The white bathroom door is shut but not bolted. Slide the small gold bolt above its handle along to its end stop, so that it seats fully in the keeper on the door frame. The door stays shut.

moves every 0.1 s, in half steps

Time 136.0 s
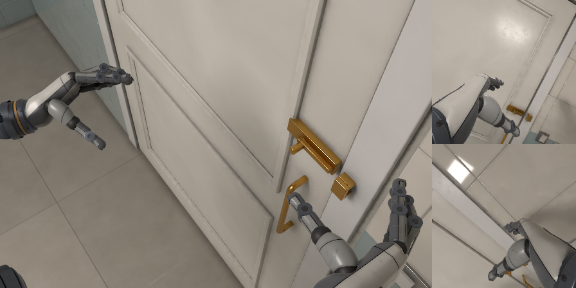C557 R540623309492516598600497509096t515488623i521606624m504606625r487607622l472604602e550653211 L461661368594521473466542415096t515512623i521394624m504394625r487393622l472396602e388710317

Lt500499500i500501500m500501500r500501500l500501500
L512506503503498499500t500489501i500512501m500512500r500512500l500509505
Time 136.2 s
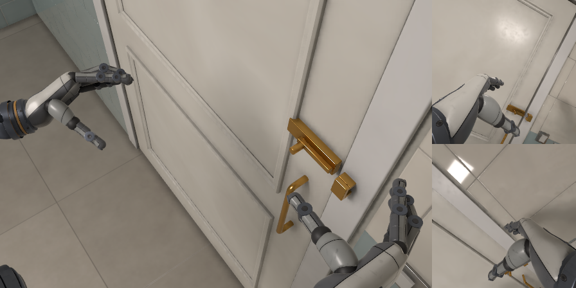C557 R540623309492516598600497509096t515488623i521606624m504606625r487607622l472604602e550653211 L461662368594521473466542415096t515512623i521395624m504394625r487393622l472396602e388710317

L531512505505494498500i500513501l500508504
L551522508508488497500t500485501i500513501m500512500r500512500
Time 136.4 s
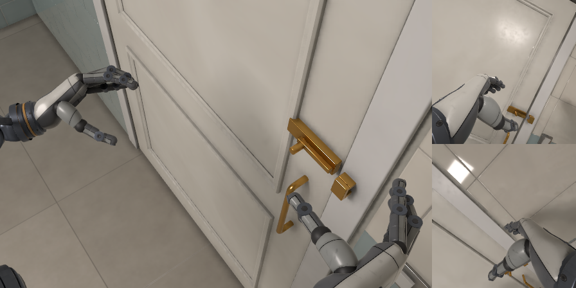C557 R540623309492516598600497509096t515488623i521606624m504606625r487607622l472604602e550653211 L464663368595521475468543416085t515504624i521405625m504403625r487403622l472402606e389711317

L570532510512484497500t500487500i500512500m500512500r500512500l501510504
L581540511516482494500t500487500i500512500m500512500r500512500l500513502
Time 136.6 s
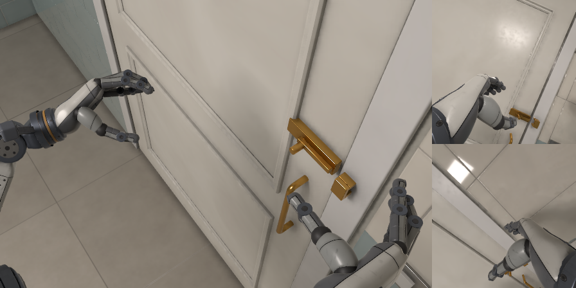C557 R540623308492516598600497509096t515488623i521606624m504606625r487607622l472604602e550653211 L474667370596520483475549416066t515494624i521413626m504411625r488411622l473409609e391712316

L585544511519480493500t500488500i500510500m500512500r500512500l500513501
L584548508519480491500t500489500i500510500m500512500r500512500l500510500
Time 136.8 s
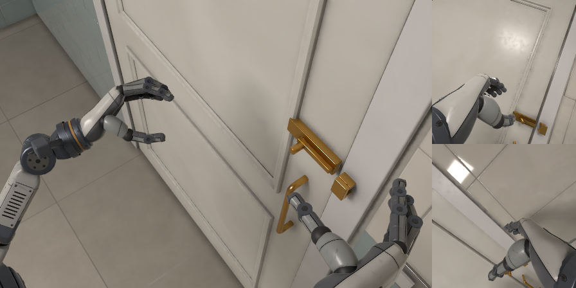C557 R540623309492516598600497509096t515488623i521606624m504606625r487607622l472604602e550653211 L483672371598518491483555418053t515487624i521420626m504418625r488418622l473419609e395716315

L583552506522480490500t500495500i500502500m500501500r500506500l500502499
L584554504521480492500t501484498i500508499m500503499r500505500l500503500
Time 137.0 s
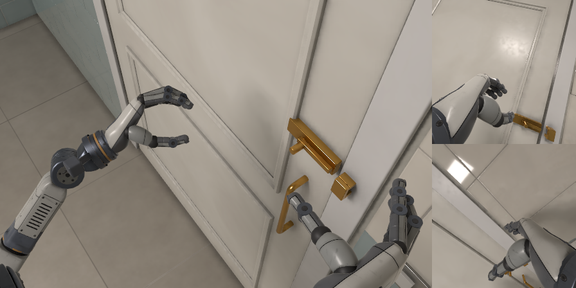C557 R540623309492516598600497509096t515488623i521606624m504606625r487607622l472604602e550653211 L492677372599515500491562422046t515483624i521423626m504421625r488423622l473421609e401720313

L585554502521478492500t500501500i500502500m500501500
L587550498520478494500t501491498i500508499m500506499
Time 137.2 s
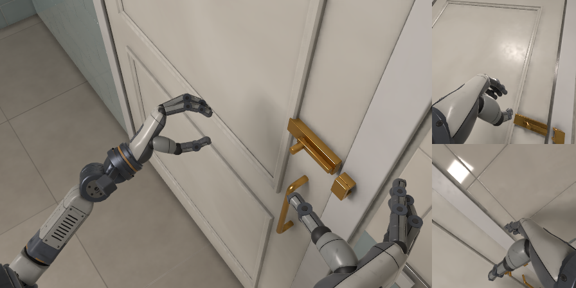C557 R540623309492516598600497509096t515488623i521606624m504606625r487607622l472604602e550653211 L501682372599512509499568427038t515478624i521426625m504423625r488424622l473423609e408724311

L588548495519476493500t499505500i500499500m500503500
L587546494519476493500t500502500i500499500m500502500
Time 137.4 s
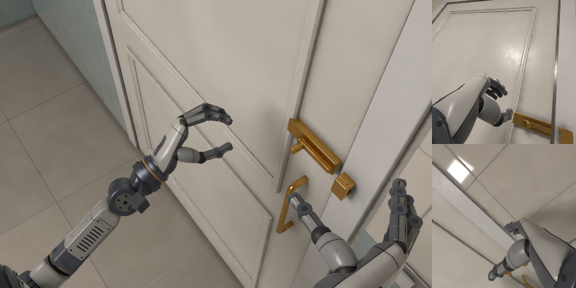C557 R540623309492516598600497509096t515488623i521606624m504606625r487607622l472604602e550653211 L511687371598508519507573432036t515477623i521428625m504425625r488425622l473423609e416727308

L585546493518474495500t499505501
L580546493519474493500
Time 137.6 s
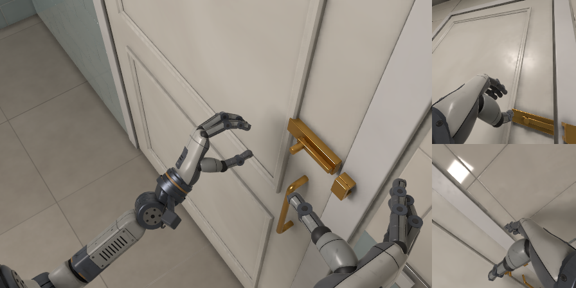C557 R540623309492516598600497509096t515488623i521606624m504606625r487607622l472604602e550653211 L520692371596504528515577438040t515480624i521426625m504426625r488425622l473423609e422728308

L578546494519474491500
L570542497521476492500
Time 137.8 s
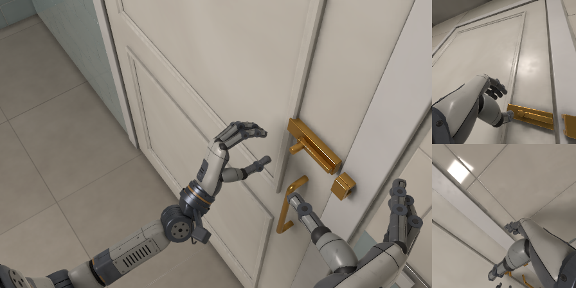C557 R540623309492516598600497509096t515488623i521606624m504606625r487607622l472604602e550653211 L528696370593498538523581447040t515481624i521426625m504426625r488425622l473423609e429727310

L560532499521480492500
L545524503517486492500
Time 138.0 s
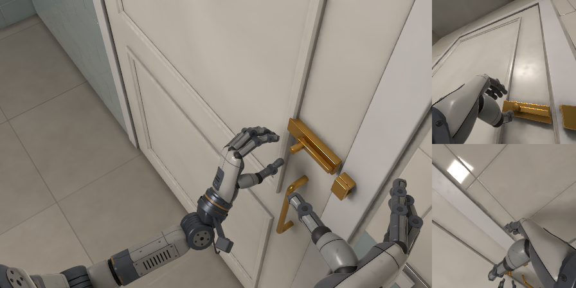C557 R540623309492516598600497509096t515488623i521606624m504606625r487607622l472604602e550653211 L534699370590492543529585455040t515481624i521426625m504426625r488425622l473423609e436726312

L531516504513490495500
L516508503508494497500
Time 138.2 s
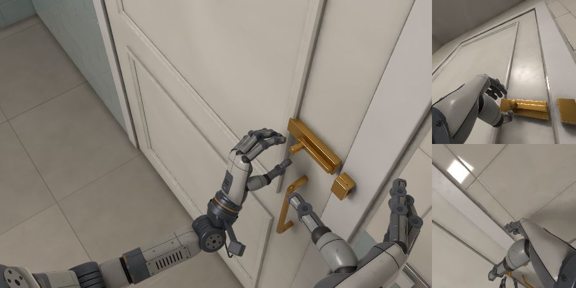C557 R540623309492516598600497509096t515488623i521606624m504606625r487607622l472604602e550653211 L537700370588489546532586460040t515481624i521426625m504426625r488425622l473423609e442725313

L508504502503498499500
hold
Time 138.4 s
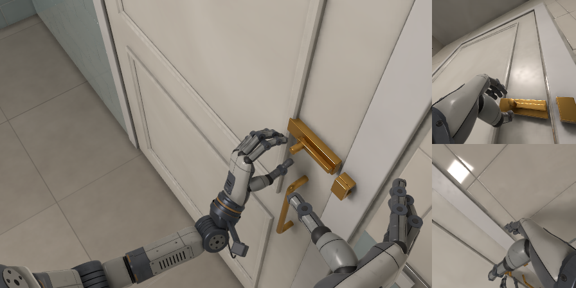C557 R540623309492516598600497509096t515488623i521606624m504606625r487607622l472604602e550653211 L538701371588488546532586461040t515481624i521426625m504426625r488425622l473423609e443724313

hold
L500500500t500499500i500501500m500501500r500501500l500501500
L506498501500498500500t500488500i500512500m500511500r500512500l500511500
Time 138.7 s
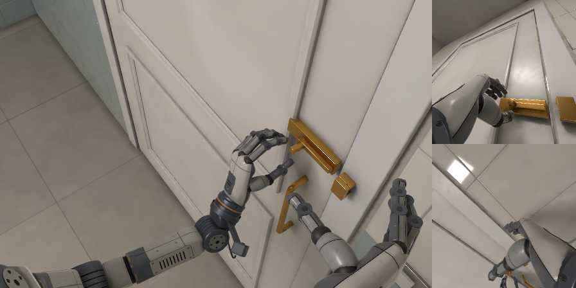C557 R540623309491516598600497509096t515488623i521606624m504606625r487607622l472604602e550653211 L538701371588488546532586461040t515481624i521426625m504426625r488425622l473423609e443724313

L513496501l500512500
L516496503t500489500i500512500m500512500r500513500l500512500
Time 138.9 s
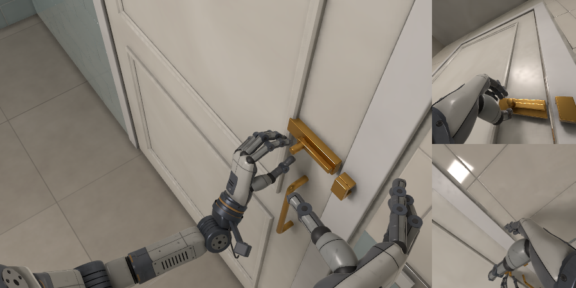C557 R540623309492516598600497509096t515488623i521606624m504606625r487607622l472604602e550653211 L539700371588488547533586461024t515473624i521434626m504434625r487434622l472432609e445724313

L515498505t500491500m500505500r500506500
L513498506t500497500i500505500m500505500r500505500l500505500
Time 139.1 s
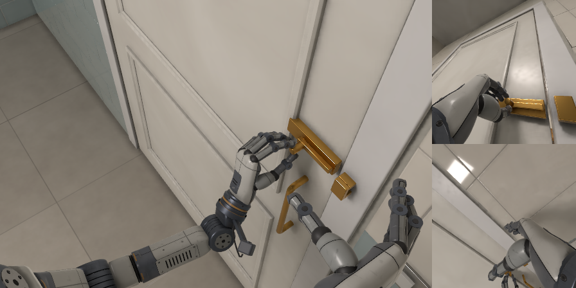C557 R540623309492516598600497509096t515488623i521606624m504606625r487607622l472604602e550653211 L541700371588488547533586461014t515468624i521439626m504438625r487439622l472437609e447723314

L510500507t500497500m500504500
L506500505t501497499i500503499m500501500r500505500l500505500
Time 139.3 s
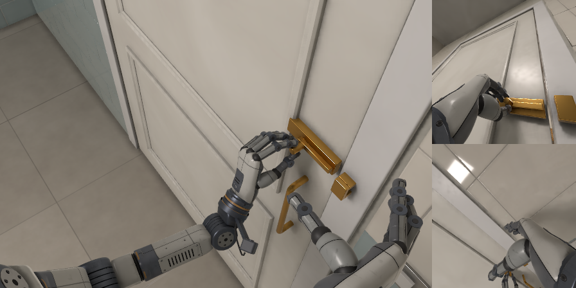C557 R540623309492516598600497509096t515488623i521606624m504606625r487607622l472604602e550653211 L542700372588488547533586461012t515468625i521440626m504441625r487441622l472439609e448723315

L505500503t502490497i500505498m500501499
Lt502488496i499507498m500501499
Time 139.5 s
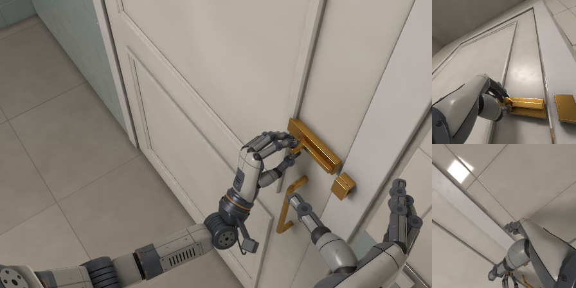C557 R540623308492516598600497509096t515488623i521606624m504606625r487607622l472604602e550653211 L542700372588488547532586461011t515467624i521440626m504441625r487443622l472441609e448723315

Lt502490496m500501499
L505498494t502488496i499508497m500501499
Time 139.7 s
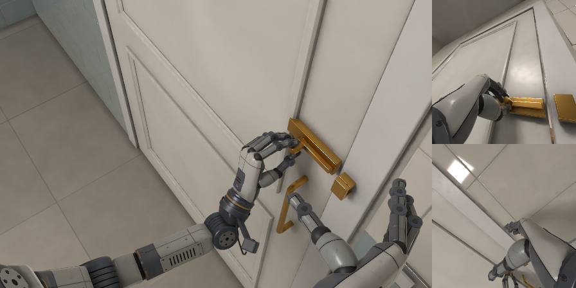C557 R540623309492516598600497509096t515488623i521606624m504606625r487607622l472604602e550653211 L543700372588488547532586461009t515465624i521440626m504442624r487444622l472443609e448723315

L510498487t502488496i500509497
L516500481t503486495i500511496m500502499r500502500l500502500
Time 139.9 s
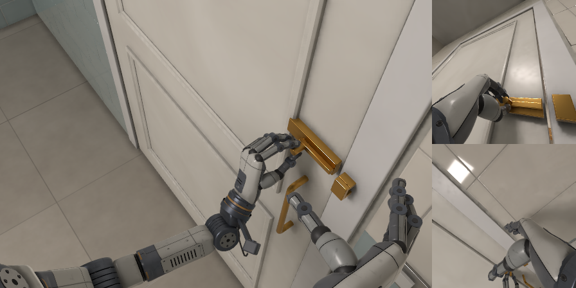C557 R540623309492516598600497509096t515488623i521606624m504606625r487607622l472604602e550653211 L543700371588488547532586461009t514465623i521440626m504443624r487445622l472443609e449723314

L520500476m500502500
L522500473t503486496
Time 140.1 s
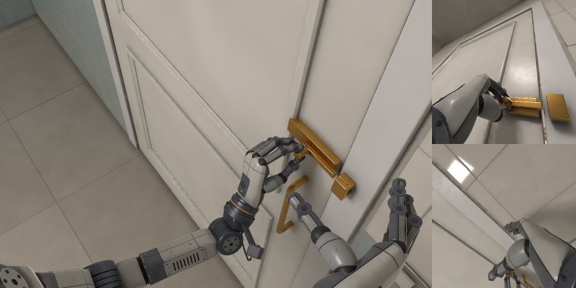C557 R540623309492516598600497509096t515488623i521606624m504606625r487607622l472604602e550653211 L545700369588488547533586461008t514465623i521440626m504444623r487446622l472444609e450723313

L522500473
L521500474t503487496
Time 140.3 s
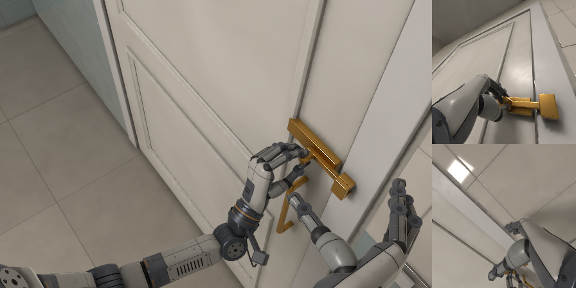C557 R540623309492516598600497509096t515488623i521606624m504606625r487607622l472604602e550653211 L547700366587488547533586461007t514464623i521440626m504444624r488446622l472445609e452723311

L519500478
L517500483t503489497i499510497
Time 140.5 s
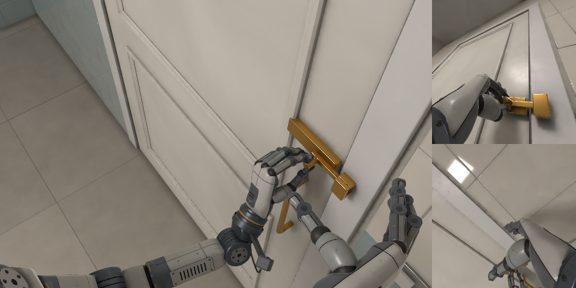C557 R540623309492516598600497509096t515488623i521606624m504606625r487607622l472604602e550653211 L549700363587488547533586461007t514464624i521440626m504444624r488447622l472445609e453723310

L512500488t503490497i499509497m500499500
Lt504491497
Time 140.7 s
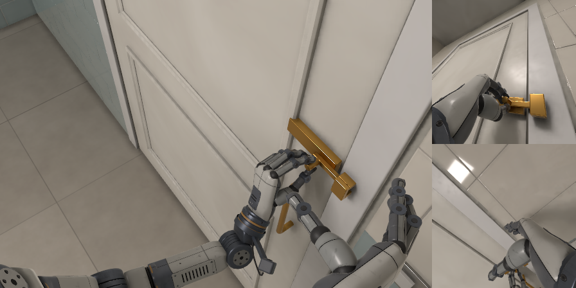C557 R540623309492516598600497509096t515488623i521606624m504606625r487607622l472604602e550653211 L549700362587488547533586461007t513464623i521439626m504444624r488447622l472445609e454723309

Lt505493498i500509497
Lt505494498i500510497
Lt505493498i500511496
Lt504494498i499509497
L503500497t501498500i500503499
L503500499t500501500i500499500m500499500r500499500l500499500
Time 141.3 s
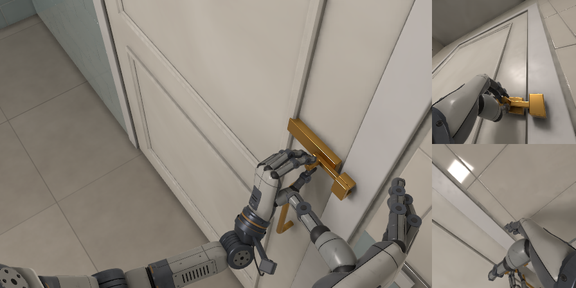C557 R540623309492516598600497509096t515488623i521606624m504606625r487607622l472604602e550653211 L550700362587488547533586461008t512464623i521439626m504443624r488447622l472445609e454723309

L501500498t500503500i500496500m500497500r500496500l500496500
L499500497500502500500t501505500i500495500m500494500r500494500l500494500
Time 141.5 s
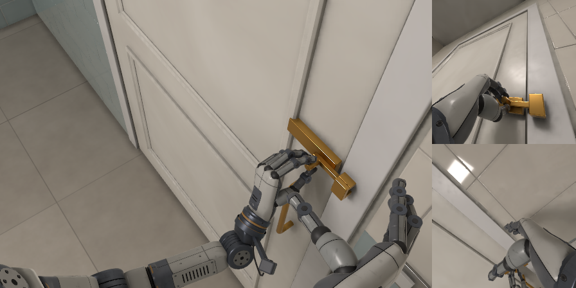C557 R540623309492516598600497509096t515488623i521606624m504606625r487607622l472604602e550653211 L550700362588488547533586461010t512465623i521437626m504442624r488445622l472444609e454723309

L487500494500506500500t502518501i500484500m500484501r500482500l500479500
L476502489500510500500t502529501i500477500m500468501r500469500l500474501
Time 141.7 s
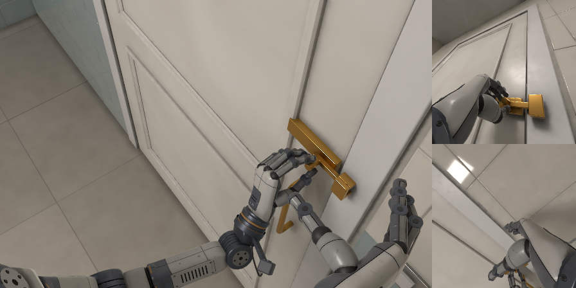C557 R540623309491516598600497509096t515488623i521606624m504606625r487607622l472604602e550653211 L549700361588488545532586461021t513470624i521432626m504437624r487439622l472437610e452723309

L458502481500516500500i500478499m500475501l498474500
L442500473500524500500t501515500i500487499m500484500l501486499
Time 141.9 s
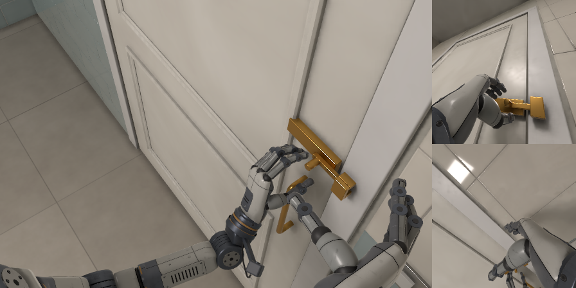C557 R540623309491516598600497509096t515488623i521606624m504606625r487607622l472604602e550653211 L545700359591488540530586459060t514490625i521416626m504415625r487417622l471416610e446725309

L427498473500530500500m500496500r500493499l502495499
L417498475502532501500l502496499
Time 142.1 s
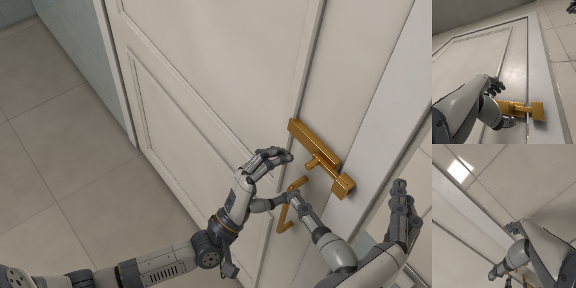C557 R540623309491516598600497509096t515488623i521606624m504606625r487607622l472604602e550654211 L539700357594488533526586456068t514495624i521411625m504411625r487413622l471412610e435727311

L416498481502532501500e390480546
L424498487501530498500e403468548
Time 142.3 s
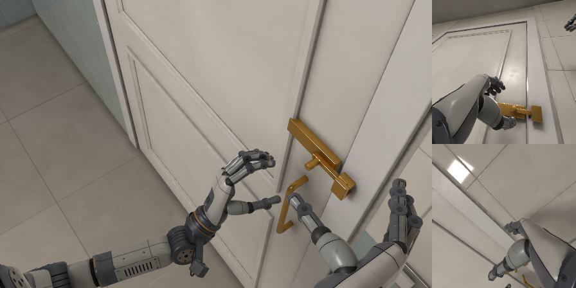C557 R540623308491516598600497509096t515488623i521606624m504606625r487607622l472604602e550654211 L528700353598489519519586453070t515495624i521411625m504411625r487411621l473410609e423725316

L438498491501524498500e424468540
L456498495500518500500
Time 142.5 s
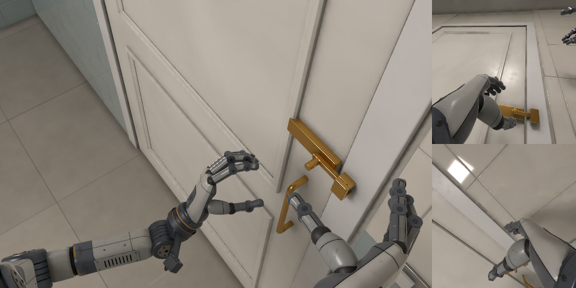C557 R540623309491516598600497509096t515488623i521606624m504606625r487607622l472604602e550654211 L520700352599488509515586452070t515495624i521411625m504411625r487410621l473410609e414721320

L478498499500510500500
hold
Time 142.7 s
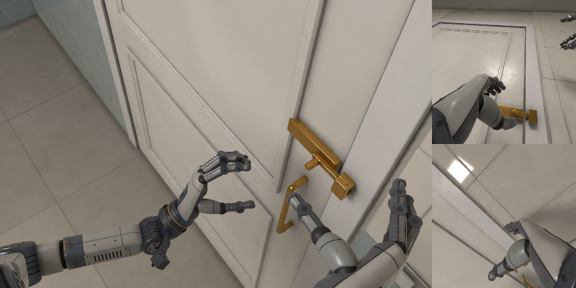C557 R540623309491516598600497509096t515488623i521606624m504606625r487607622l472604602e550654211 L518700352599489505512586451070t515495624i521411625m504411625r487410621l473410609e411719322

L500500500
hold
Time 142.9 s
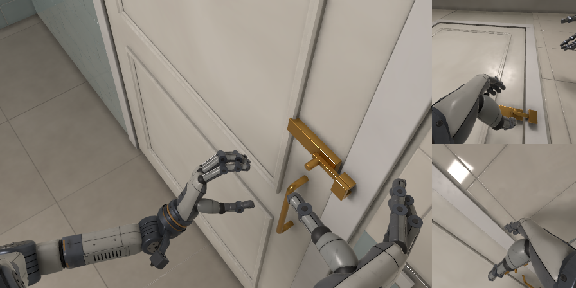C557 R540623309492516598600497509096t515488623i521606624m504606625r487607622l472604602e550654211 L518700352599489505512586451070t515495624i521411625m504411625r487410621l473410609e411719322

hold
hold
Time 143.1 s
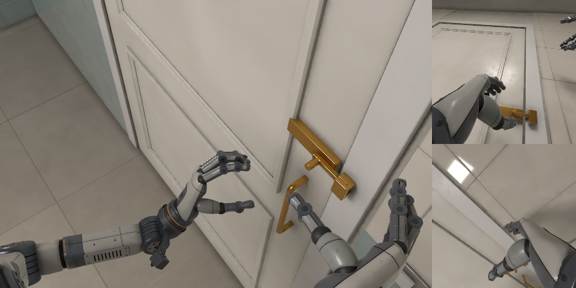C557 R540623309492516598600497509096t515488623i521606624m504606625r487607622l472604602e550654211 L518700352599488505512586451070t515495624i521411625m504411625r487410621l473410609e411719322

hold
hold
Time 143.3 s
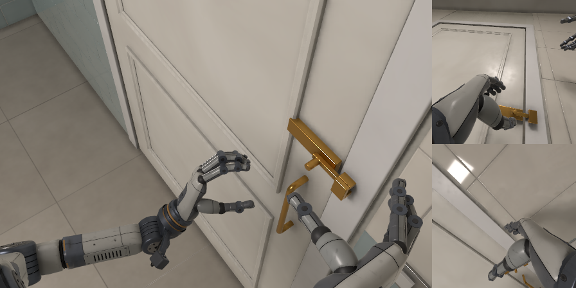C557 R540623309492516598600497509096t515488623i521606624m504606625r487607622l472604602e550654211 L518700352599488505512586451070t515495624i521411625m504411625r487410621l473410609e411719322

hold
hold
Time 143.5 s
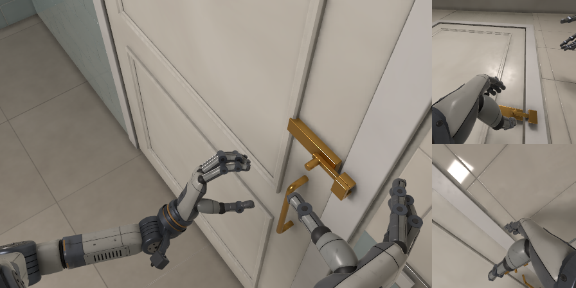C557 R540623309492516598600497509096t515488623i521606624m504606625r487607622l472604602e550654211 L518700352599488505512586451070t515495624i521411625m504411625r487410621l473410609e411719322

done
